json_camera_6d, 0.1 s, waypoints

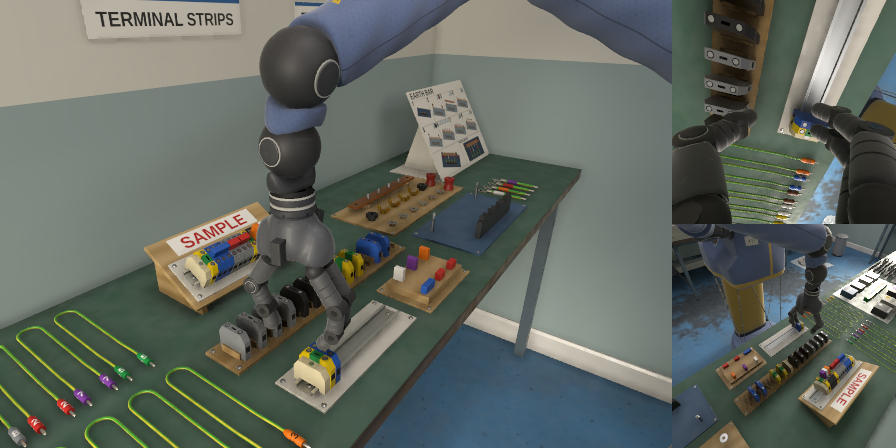R -54 146 667, 1 92 40, 91 16 -39, 71, tips 0 -47 177, 15 46 178, -15 48 176. Camera 473, 1 -91 -41
{"arm": {"position": [-0.054, 0.146, 0.667], "rotation": [0.418, -0.363, 0.832, 0.908, 0.159, -0.387], "gripper": 0.071, "thumb": [0.000, -0.047, 0.177], "index": [0.015, 0.046, 0.178], "middle": [-0.015, 0.048, 0.176]}}

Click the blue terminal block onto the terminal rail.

{"arm": {"position": [-0.055, 0.162, 0.676], "rotation": [0.421, -0.369, 0.828, 0.907, 0.180, -0.380], "gripper": 0.071, "thumb": [0.000, -0.047, 0.177], "index": [0.015, 0.046, 0.178], "middle": [-0.015, 0.046, 0.178]}}
